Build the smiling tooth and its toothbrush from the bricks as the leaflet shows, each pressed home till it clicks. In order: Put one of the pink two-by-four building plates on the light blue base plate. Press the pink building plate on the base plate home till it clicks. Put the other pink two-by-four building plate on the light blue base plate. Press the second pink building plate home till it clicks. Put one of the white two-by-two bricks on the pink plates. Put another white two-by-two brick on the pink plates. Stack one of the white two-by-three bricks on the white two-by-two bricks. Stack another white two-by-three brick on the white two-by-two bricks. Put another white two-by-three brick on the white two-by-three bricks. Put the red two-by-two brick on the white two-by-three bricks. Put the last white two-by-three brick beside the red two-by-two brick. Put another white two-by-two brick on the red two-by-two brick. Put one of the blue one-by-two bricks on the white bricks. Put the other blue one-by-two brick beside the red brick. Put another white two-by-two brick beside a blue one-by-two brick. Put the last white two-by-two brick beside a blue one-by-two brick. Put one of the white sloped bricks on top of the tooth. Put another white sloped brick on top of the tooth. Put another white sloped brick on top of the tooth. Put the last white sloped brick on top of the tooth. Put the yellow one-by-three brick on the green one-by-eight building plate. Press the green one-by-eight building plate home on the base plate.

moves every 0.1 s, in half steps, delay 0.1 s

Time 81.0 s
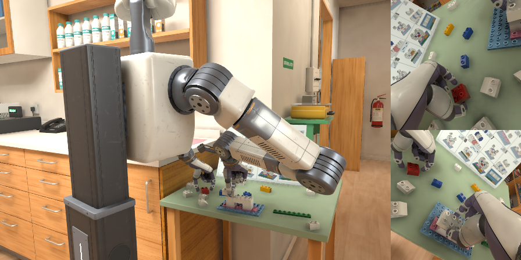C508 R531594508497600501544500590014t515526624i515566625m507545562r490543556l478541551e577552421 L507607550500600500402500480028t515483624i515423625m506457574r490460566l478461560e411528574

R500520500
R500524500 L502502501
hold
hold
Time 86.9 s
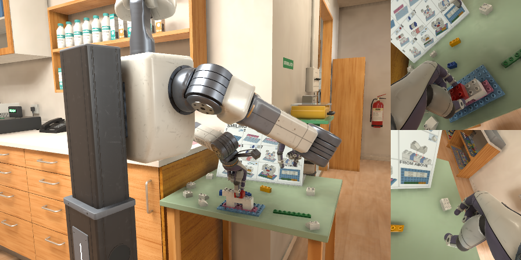C508 R592577531500600500594500534028t515517624i515576625m507544574r490540566l479539560e582540441 L539595504500600500455500411014t515473624i515434625m506455562r490457556l478459551e481535550

R533510513506526502500 L500500500t501488497i502512497
R557520521510544503500 Lt500501500i500499500
R575532527513558502500 L503496500t500503500i500497500
R590548533516570499500 L502478501t500505500i500495500e505484504
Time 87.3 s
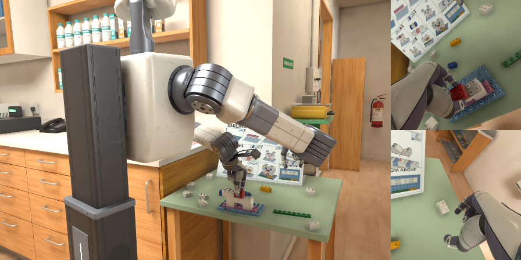C508 R599579534499600505599500514032t515514624i515579625m507544574r490540566l479539560e581540444 L539595504500600500455500411016t515475624i515432625m506455562r490457556l478459551e481535550

R593564536517576498500 L498456509500496500500t500510500i500490500m500501505r500502504l500500503e504476511
R581578532516566495500 L491444538500480497500m500502507l500501503e489472527
R562588524512552494500 L482446574498462496500t500505500i500496500m500501508r500502507l501502506e471476541
R536578515506530495500 L474456611499446494500m500500506r500500504l500501503e462452557
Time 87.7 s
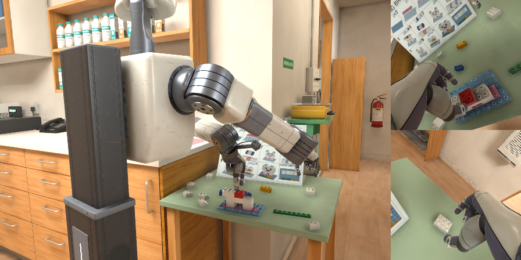C508 R616592541504599514595501470032t515514624i515579625m507544574r490540566l479539560e574542458 L538587508501600500462500408029t515484624i515422625m506456568r490459559l478459554e481531552

R517562508502514497500 L468470629499436494500t500499500m500500505r500500503l500500503e459436561
R506536502 L465480639499430494500r500500502l500500502e455430559
L464488641499428494500r500500502e449440554
L465494642502428494500r500500502e449458544
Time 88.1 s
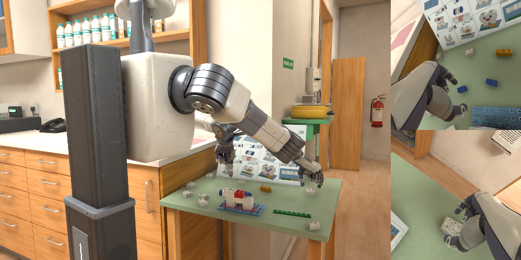C508 R619602542507599515592500460032t515514624i515579625m507544574r490540566l479539560e568543466 L532581533506600500503500400029t515484624i515423625m506457574r490459563l478460558e473521563

L467502640502428494500r500500502l501500501e448480536
L467506640502430494500e448498529
L467512640504430495500r500501501e453506522
L466518637506430495500l500501501e461512515
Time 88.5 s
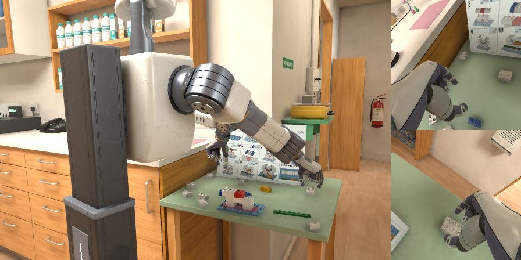C508 R619602542507599515592500461032t515514624i515579625m507544574r490540566l479539560e568543466 L525582560509600504549499413028t515484624i515423625m506457574r490459566l479460559e463516570

L467522636506430495500e474514508
L469532634506432495500e486518502
L470542630505434496500e499522494
L472556614505442496500e512532487
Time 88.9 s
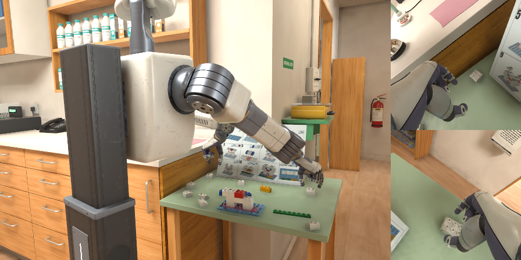C508 R619602542507599515592500461032t515514624i515579625m507544574r490540566l479539560e568543466 L519587586508599512583500444028t515484624i515423625m506457574r490460566l478461560e457518572

L479562594504452498500e524536478
L485564559504470498500e527534478
L494556528503486500500e523526480
L500536507
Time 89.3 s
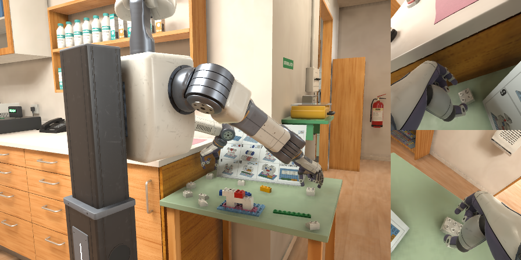C508 R619602542507599515592500461032t515514624i515579625m507544574r490540566l479539560e568543466 L514598603505599516595500469028t515483624i515423625m506457574r490460566l478461560e461524569

hold
hold
hold
hold
R500516500t500506500i500495500
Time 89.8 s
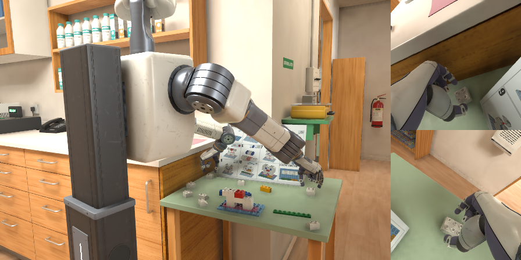C508 R619602542507599515592500461032t515514624i515579625m507544574r490540566l479539560e568543466 L515601603505599516595500470028t515483624i515423625m506457574r490460566l478461560e462527567

R500530500502500501500
R499534502i500495500
R500522500t500504500i500495500
Ri500495500
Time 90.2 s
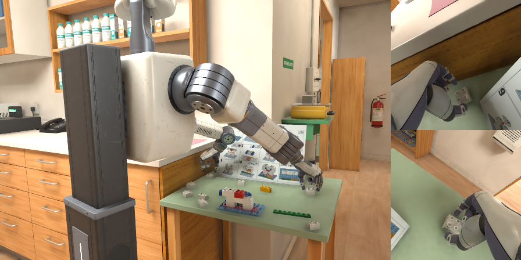C508 R619606542506598516592501461025t515519624i515575625m507544574r490540566l479539560e566544466 L515601603505599516595500470028t515483624i515423625m506457574r490460566l478461560e462526567

Rt500503500i500495500
R500500500t500503500i500495500
Rt500503500i500495500
Rt499503500i500495500
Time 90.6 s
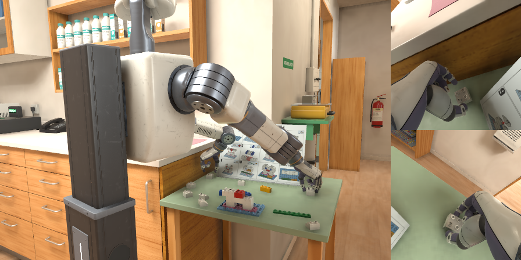C508 R619608542506598516592501461019t515522624i515569625m507544574r490540566l479539560e566544467 L515601603505599516595500470028t515483624i515423625m506457574r490460566l478461560e462526567

R500498500t499499500i500499500
R500480500t501516496i503484495m500500499r500500499l500500499
R495460496500498500500t504532489i506469487m500500497r500500497l500500497
R475446486501486498500t506544480i508459478l501500497
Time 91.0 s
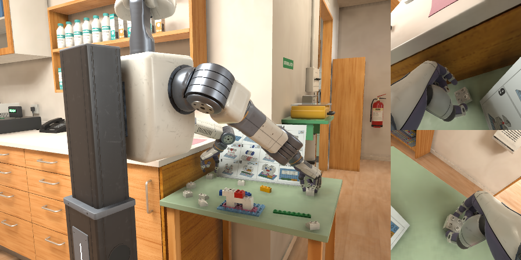C508 R619607542506599516592500461017t515523624i515566625m507544574r490540566l479539560e566544466 L515601603505599516595500470028t515483624i515423625m506457574r490460566l478461560e462526567

R452446471500472500500m500500497r500500497e545516414
R428452456500456500500t505543480m500500497r500500497l501501498e549518389
R411456445500444500500i508459478m500500497l501500498
R397466437499436502500m500500497r500500497l500500498
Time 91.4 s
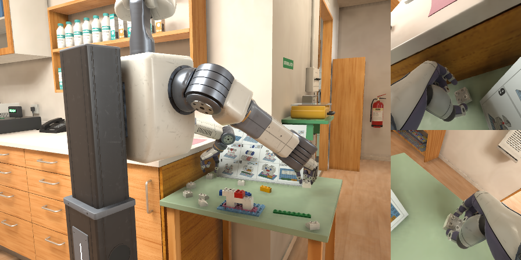C508 R611597538505598517597500476014t515526624i515566625m507544570r490540562l479539556e574547453 L515601603505599516595500470028t515483624i515423625m506457574r490460566l478461560e462527567

R386470432499432502500m500500497r500500497l500500498
R383476429499428502500e528490381
R380478430499426502500m500500497r500501497l500501498e524480388
R380482430499426502500e520474394
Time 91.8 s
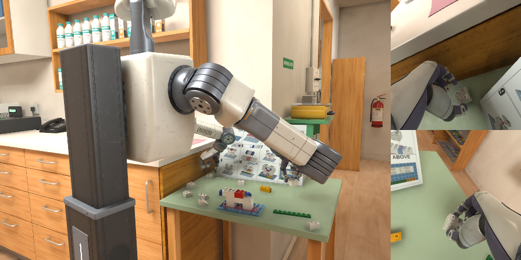C508 R591590525497598518598499518014t515526624i516566625m507544566r491540559l479540554e579548429 L515601603505599516595500470028t515483624i515423625m506457574r490460566l478461560e462527567

R380488430499426502500e514472405
R380490430499426502500t506542480m500501498r499501499l500501499e509470412
R379496431499426502500e506470419
R385500436500432503500e503470432
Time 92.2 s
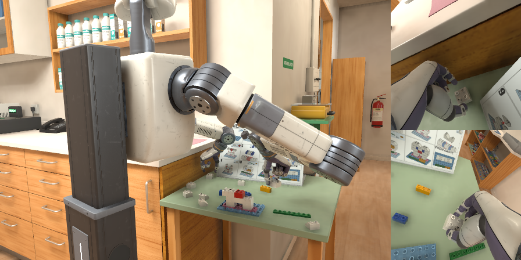C508 R568587512490599513579499562014t515526624i516566625m507544564r490541557l479541552e583543411 L515601603505599516595500470028t515483624i515423625m506457574r490460566l478461560e462527567

R401510442500440503500r500502499l500501499
R427520457499456502500
R461532478499474502500
R488532493
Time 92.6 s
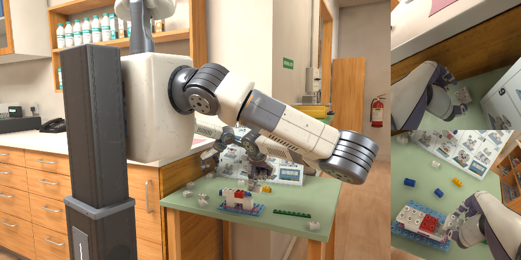C508 R549589500485599508549500587014t515526624i516566625m507545563r490543556l478542551e583539400 L515601603505599516595500470028t515483624i515423625m506457574r490460566l478461560e462527567

hold
R500506500
hold
hold
R500500500
